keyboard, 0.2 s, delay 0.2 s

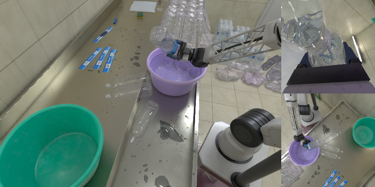R 167 531 791, -95 -30 10, -28 64 -71, 74. Camera 814, -1 76 65, 100 1 0

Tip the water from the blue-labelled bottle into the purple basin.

> d1 r1 w1 k1 x5
